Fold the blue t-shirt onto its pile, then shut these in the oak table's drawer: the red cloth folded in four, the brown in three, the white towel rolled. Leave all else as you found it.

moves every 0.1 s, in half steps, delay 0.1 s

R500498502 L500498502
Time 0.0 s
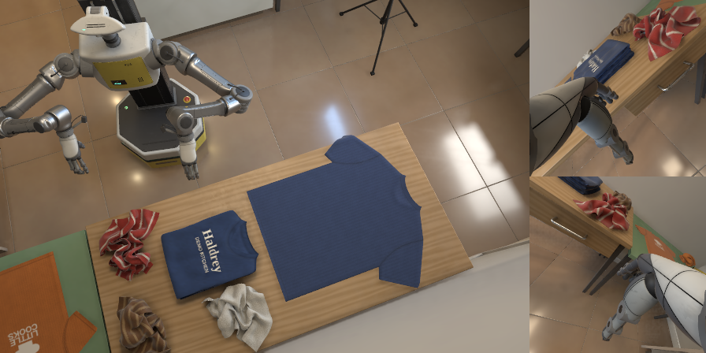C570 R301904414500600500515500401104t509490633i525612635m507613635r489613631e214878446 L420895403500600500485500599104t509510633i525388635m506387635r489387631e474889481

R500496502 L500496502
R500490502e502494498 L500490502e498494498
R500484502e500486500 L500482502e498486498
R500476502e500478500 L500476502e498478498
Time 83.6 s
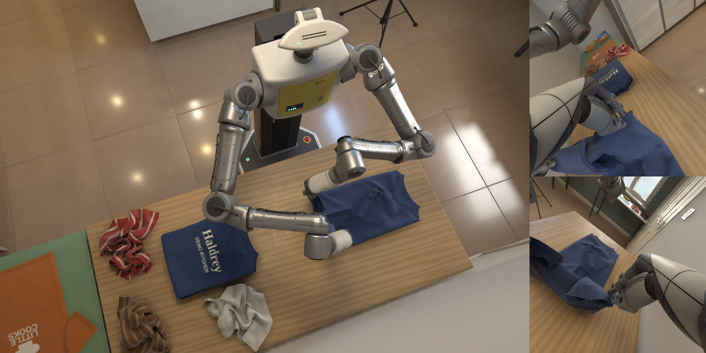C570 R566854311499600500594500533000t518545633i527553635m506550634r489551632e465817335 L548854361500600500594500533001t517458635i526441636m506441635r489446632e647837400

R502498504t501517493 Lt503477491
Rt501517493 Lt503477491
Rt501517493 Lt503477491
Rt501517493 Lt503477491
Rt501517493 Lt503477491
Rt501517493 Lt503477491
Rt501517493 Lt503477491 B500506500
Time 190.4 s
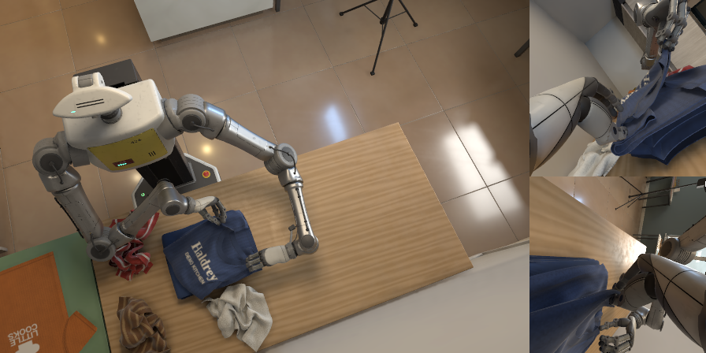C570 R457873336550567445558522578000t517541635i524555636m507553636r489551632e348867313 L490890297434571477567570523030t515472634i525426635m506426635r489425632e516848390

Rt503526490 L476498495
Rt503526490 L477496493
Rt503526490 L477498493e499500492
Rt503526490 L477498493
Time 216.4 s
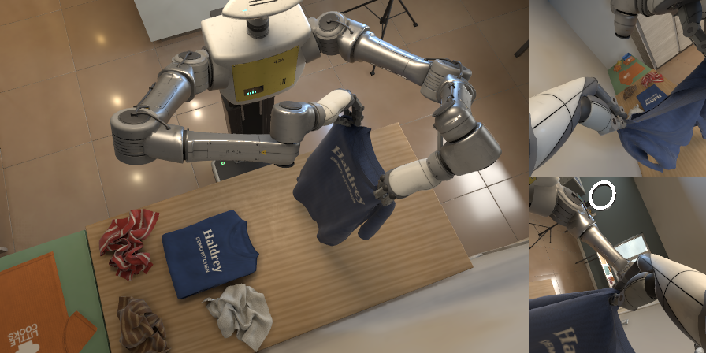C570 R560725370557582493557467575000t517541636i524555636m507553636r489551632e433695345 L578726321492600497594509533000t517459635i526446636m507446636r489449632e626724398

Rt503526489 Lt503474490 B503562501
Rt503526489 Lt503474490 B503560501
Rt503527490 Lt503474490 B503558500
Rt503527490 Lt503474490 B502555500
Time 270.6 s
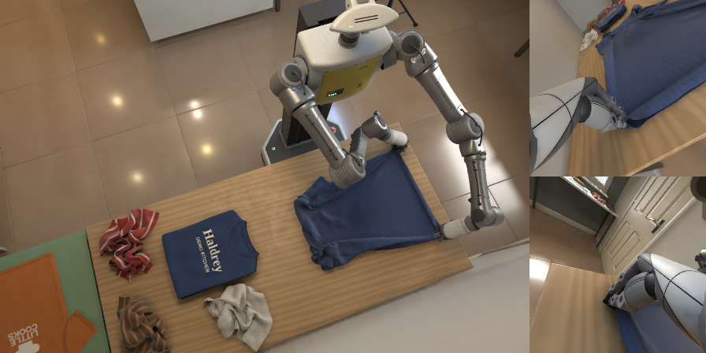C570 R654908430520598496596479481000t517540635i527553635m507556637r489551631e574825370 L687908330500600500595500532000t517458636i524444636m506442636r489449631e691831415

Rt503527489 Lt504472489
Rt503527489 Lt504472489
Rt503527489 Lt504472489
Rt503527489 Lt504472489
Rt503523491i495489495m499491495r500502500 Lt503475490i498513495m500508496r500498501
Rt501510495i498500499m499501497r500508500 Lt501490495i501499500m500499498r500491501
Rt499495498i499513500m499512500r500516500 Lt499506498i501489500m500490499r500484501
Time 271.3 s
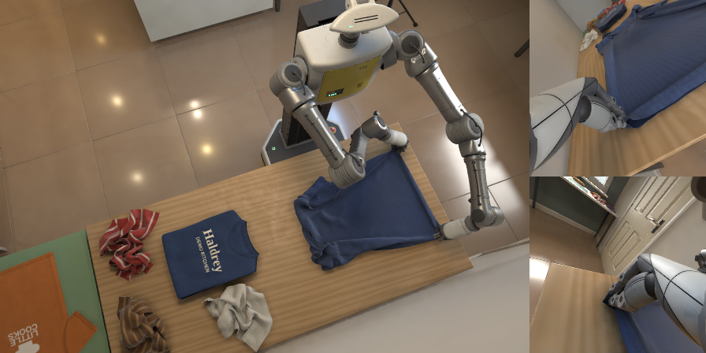C570 R653908429520598496596479481000t517540635i526554636m507556637r489552631e574825370 L687908329500600500595500532000t517458636i524444636m506441636r489449631e691831414

Rt498489500i500516501m500515499r500520501 Lt498512499i501486500m500488499r500482500
Rt498487500i499518500m500515499r500513500 Lt497516500i500483500m500488500
Ri499509500m500508499 Lt498510500i500492499m500494500
Rt500497500i500502499m500502500 Lt500503500i500498499m500498500
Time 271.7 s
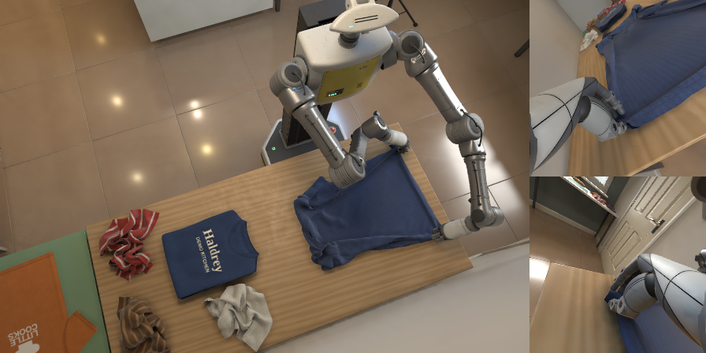C570 R653908429520598496596479481022t515532634i525570636m507570635r489571632e574825370 L688908329500600500595500532022t515468634i525430636m507430635r489430632e691831414

hold
R499498506t500501500 L500496502t500499500m500501500
R498498516t500501500 L506494501
R497500524 L512494501
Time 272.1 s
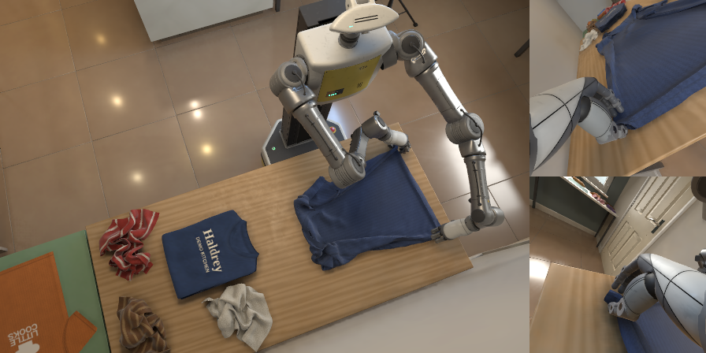C570 R653908430520598496596479481027t515529634i525572635m507572635r489572631e574825370 L688908329500600500595500532027t515471634i525428636m507428635r489428632e690831414

R499500528e505520511 L514494502
R498484520500500504500t500498500i500502500m500502500r500502500e505502505 L508480503t500502500i500498500m500498500r500497500
R495456505501500510500e507462491 L497456506
R495438495503500512500r500502500e508436483 L493438509i500499500
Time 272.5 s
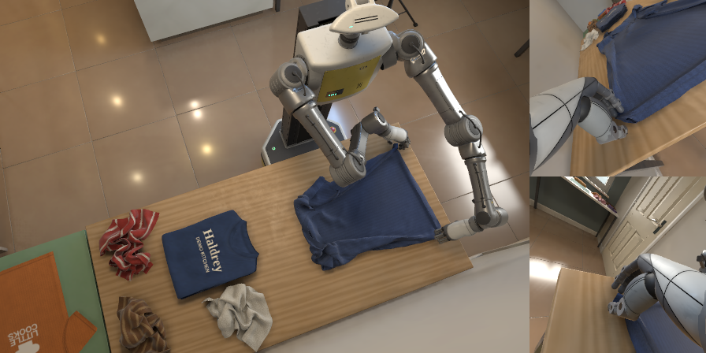C570 R653907434519598496596481481027t515529634i525572635m507572635r489572631e576827372 L691907329500600500595500532027t515471634i525428636m507428635r489428632e689830412

R495434493502500514500e510426483 L491436511
R480440482503502512500e497426477 L485442510502496500500
R452450460503504508500 L473452509502490500500e529478524
R434458444501506506500 L461458509500486500500
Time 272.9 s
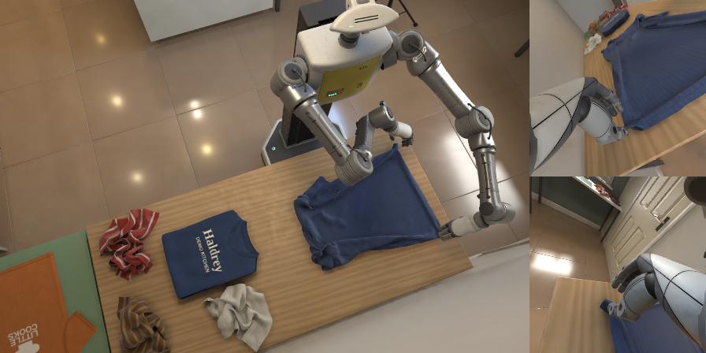C570 R651894432509600498598490480030t515527634i525574635m507574635r489574631e577812369 L689894330501600500594499533030t515472634i525427636m507426635r489425632e698825419

R429462439502506504500 L456460511500486500500
R429464439502506504500e423452455 L460460513502486500500
R428464441502506504500e422448461 L462460512502486500500
R428462441499506506500e418448464 L462460512500486498500
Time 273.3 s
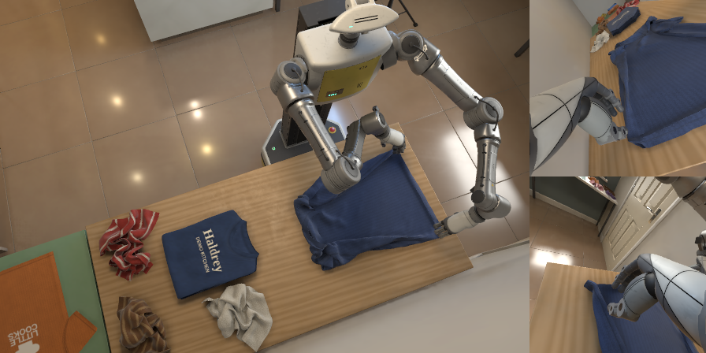C570 R636886419506600500597494476030t515527634i525574635m507574635r489574631e562802358 L681885332502600501590498543030t515473634i525427635m507426635r489425632e706821426

R428462441501506506500e411446469 L460462511500486498500e509494505
R429462439502506504500e406442475 L458460511500486500500e509486505
R427462439502506504500e403442484 L460462511502486500500
R428464441501506506500e399444488 L460460511502486498500
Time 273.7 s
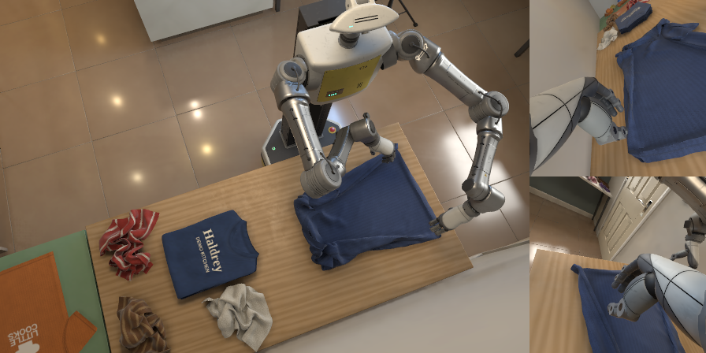C570 R621877406503600500596497471030t515527634i525574635m507574635r489574631e543791351 L673877334503600502585496553030t515473634i525427635m507426635r489425632e710818430

R429462439501508506500e400440498 L460462511500486498500
R429462439502508504500e412414512 L460460511500486500500
R428462441502506504500e436374529 L462460512502486500500
R430462441501506506500e447368540 L462462512502486498500
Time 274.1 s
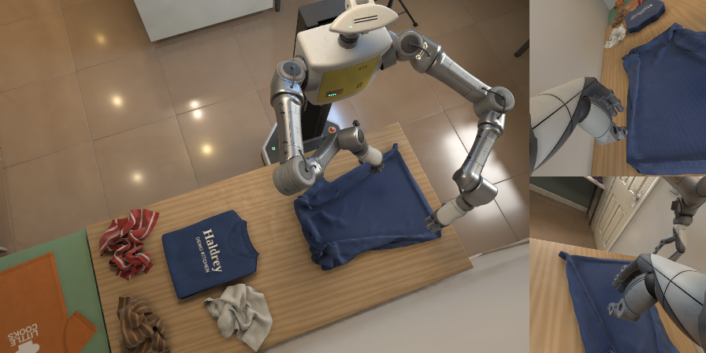C570 R605869392500600501594500466030t515527634i525574635m507574635r489574631e521776351 L665869336504600503579495562030t515473634i525427635m507426635r489425632e712813431

R430462441501506506500e438390543 L462462512500486498500
R429462439501506506500e424418543 L461462509500486498500
R427462439501506506500e418436547 L461462509502486498500
R427462439501506506500e421442551 L460462511502486498500
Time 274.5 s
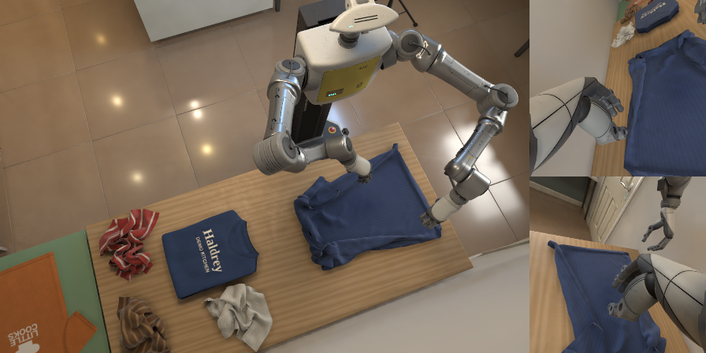C570 R590861379497600502593503462030t515527634i525574635m507574635r489574631e506753359 L657861338505600505571493570030t515473634i525427635m507426635r489425632e712809431

R429462439501506506500e433444554 L462460512500486498500
R431460439499506506500e435454553 L462462512500486500500
R431460439499508506500e428474550 L462462512500486500500
R447470453e445488538 L471470509502490498500
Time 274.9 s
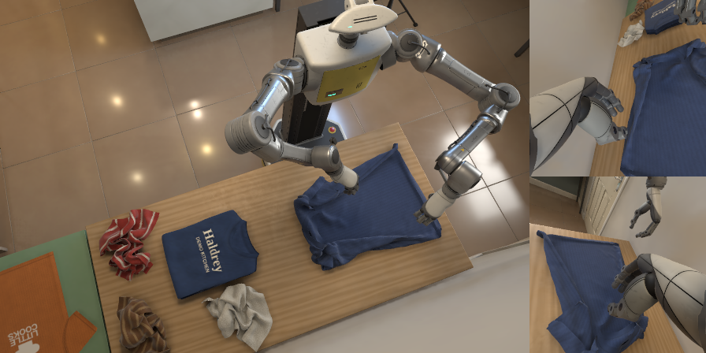C570 R575853366494600504591507458030t515527634i525574635m507574635r489574631e488743371 L648852340505600506563492577030t515473634i525427635m507426635r489425632e712805429

R472488479e480494516 L485486504
Re504496500 L498496502500498500500
hold
hold
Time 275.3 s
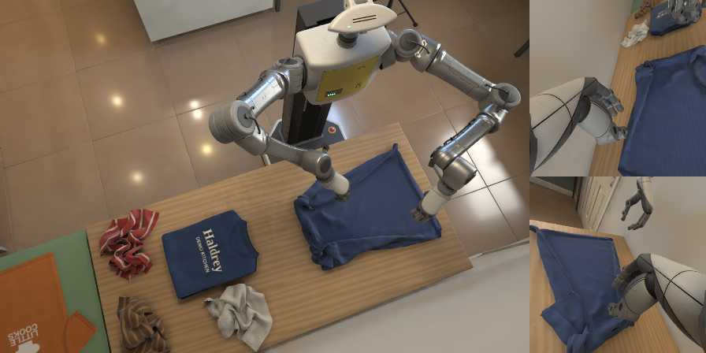C570 R567849359493600504590508456030t515527634i525574635m507574635r489574631e480741376 L645849341506600507559491580030t515473634i525427635m507426635r489425632e711804427

hold
L498498504
R500498504
L500500504
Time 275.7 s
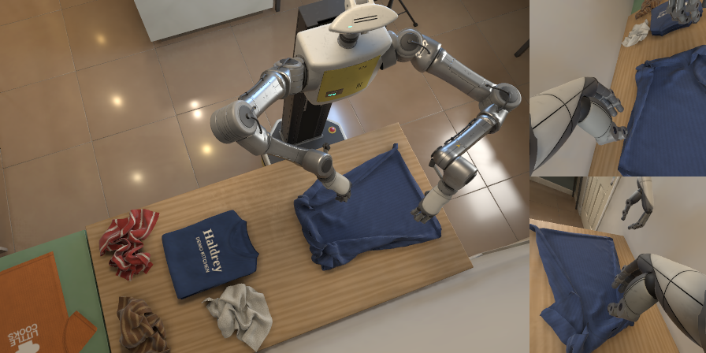C570 R567849360493600504589508456030t515527634i525574635m507574635r489574631e480741376 L645849341506600507559491580030t515473634i525427635m507426635r489425632e711804428

hold
hold
hold
L500498502
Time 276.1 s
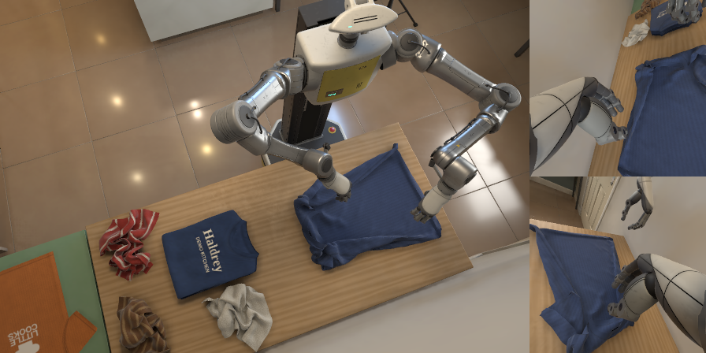C570 R568849360492600504589508456030t515527634i525574635m507574635r489574631e480741376 L645849341506600507559491580030t515473634i525427635m507426635r489425632e711804428

B500493500
B500480501
B500467501
B499455501
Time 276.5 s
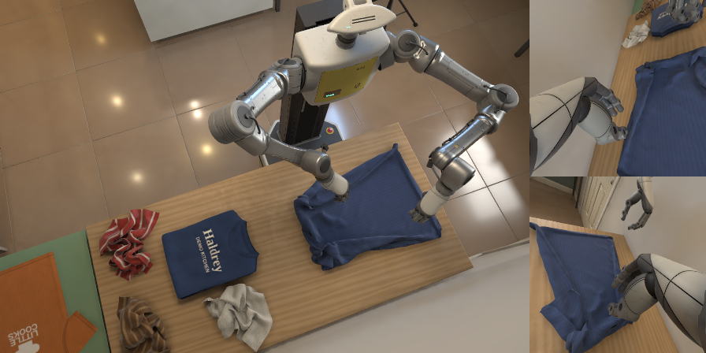C570 R564849358492600503590509456030t515527634i525574635m507574635r489574631e476741375 L641849340505600507559492581030t515473634i525427635m507426635r489425632e707804427

B499447501
B500442501
B500440500
B499443501
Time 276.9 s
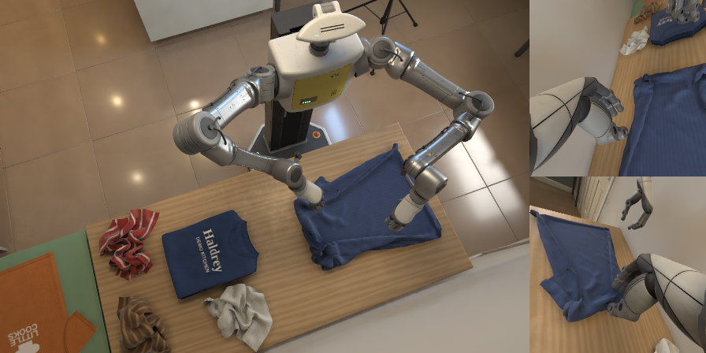C570 R537849349493600504590508456030t515527634i525574635m507574635r489574631e449741366 L614849331506600507558491581030t515473634i525427635m507426635r489425632e680804418

B499449501
B500457501
B500468500
B500482500
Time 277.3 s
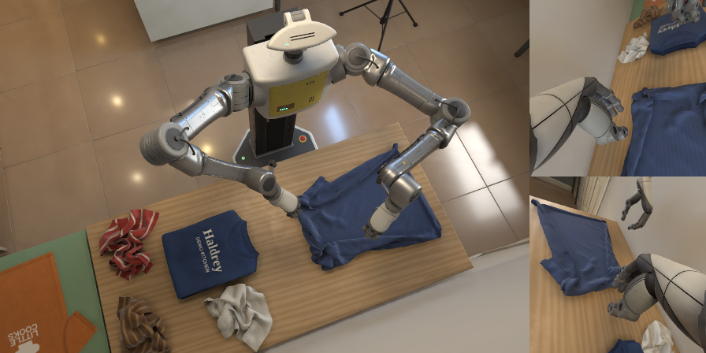C570 R520849344493600504590508457030t515527634i525574635m507574635r489574631e434741360 L597849326506600507558491581030t515473634i525427635m507426635r489425632e665804413

hold
hold
hold
hold
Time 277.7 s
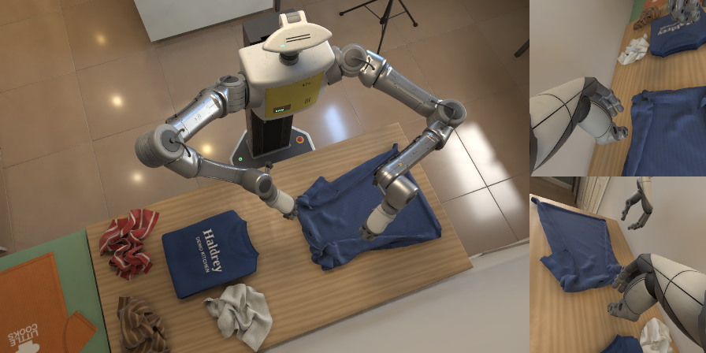C570 R519849343492600504590509457030t515527634i525574635m507574635r489574631e430741359 L596849325505600507558491581030t515473634i525427635m507426635r489425632e661804412

hold
hold
hold
hold
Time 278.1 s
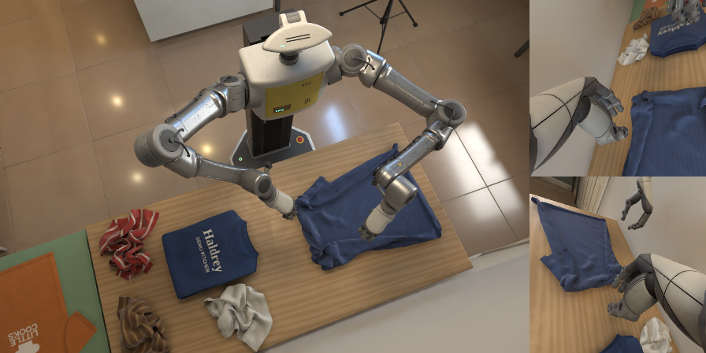C570 R517849343493600504590508457030t515527634i525574635m507574635r489574631e430741359 L595849325506600507558491581030t515473634i525427635m507426635r489425632e661804412

R479506493498490496500 L489532509498514502500t500498500i500502500m500501500r500502500
R454514484497482492500 L472564515498528504500t501495500i500505500m500505500r500506500
R440518479499478492500 L462576516498532504500t501495500i500505500
R438518479499478492500 L464576516498532504500t501495500i500506500m500505500r500506500
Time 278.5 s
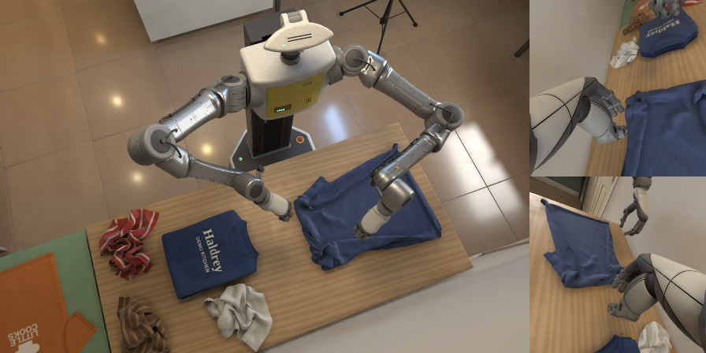C570 R512851340496600502594504465030t515527634i525574635m507574635r489574631e423745361 L591858327505600505569493572024t515470634i525430636m507429635r489429632e660808412

R446516479497478492500 L468574518498532504500t501496500m500504500
R450514480497480494500 L472572517497530506500t500497499i499503499m500501499
R458512483498482496500 L476562515497526506500t500501500i500501500m500501500
R463510486498486496500e497494506 L480550512498520504500t500499500i500501500
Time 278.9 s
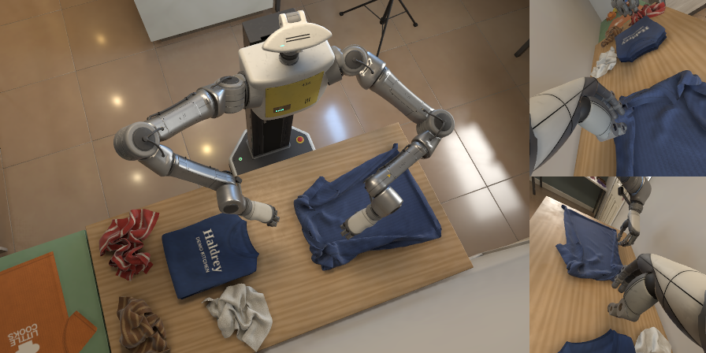C570 R500855335502600501598498480030t515527634i525574635m507574635r489574631e411751367 L584875330503600503584496554014t516465634i525435635m507433635r489433632e657818411

R469510488496486498500e487512505 L483544510498518502500t500493498i500504499m500503500
R465512490496484498500 L478550514498522502500t501485496i499508498m500504499
R453514486498480496500 L472564515498528504500t500501500i500499500m500501500
R457510487499484494500 L468568512498524504500
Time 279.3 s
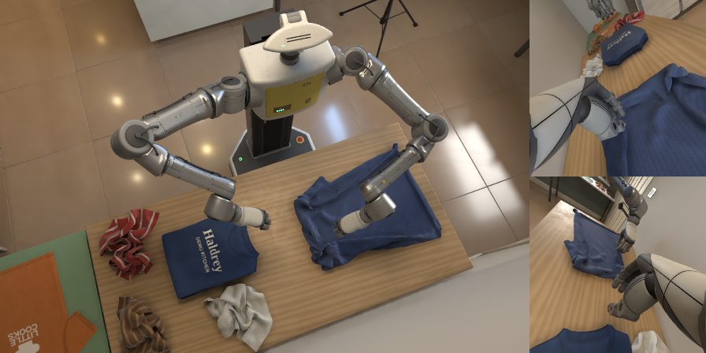C570 R492858332506600499599494492030t515527634i525574635m507574635r489574631e405756370 L579886332501600501592499539002t518456632i524440634m507436635r489433632e654825410

R480502496500492496500 L469562506t498508503m500498501e473532487
L473556503
L476554501
L478546501
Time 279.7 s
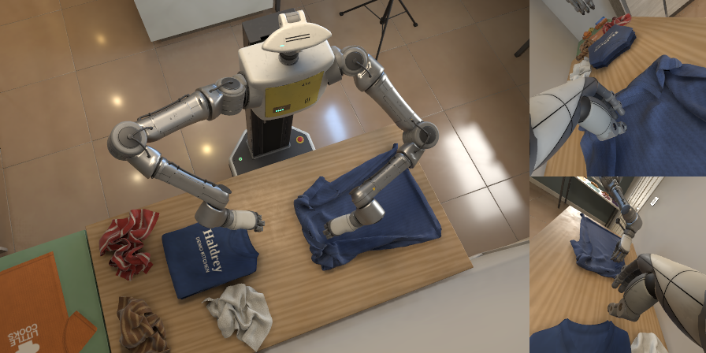C570 R488859330509600500600491497030t515527634i525574635m507574635r489574631e400762372 L573900333500600500595500532013t516464635i525435635m507434635r489433632e649832408

R500498502 L482528502
L486518502
L488516501
L484512498
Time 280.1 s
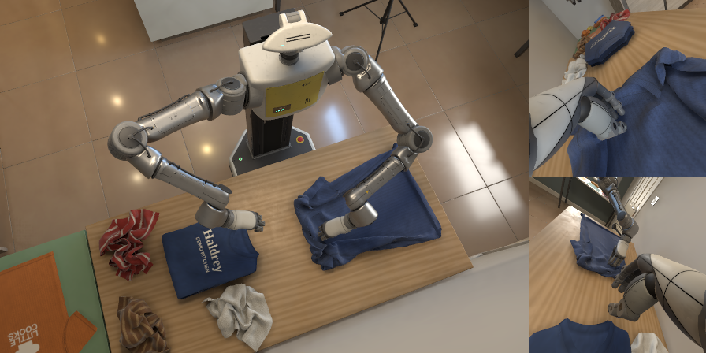C570 R488859330509600500600491497030t515527634i525574635m507574635r489574631e400762372 L568907332500600500595500532013t516464635i525435635m507434636r489433632e645838406

L474504495
L466498494
L463496494
L463498494
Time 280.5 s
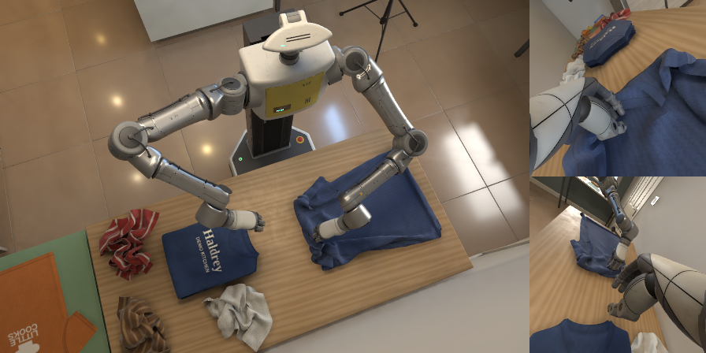C570 R488859330509600500600491497030t515527634i525574635m507574635r489574631e400762372 L561908330500600500595500532013t516464635i525435635m507434635r489433632e640840403

L464498494
L464498494
L464498494
L464498494
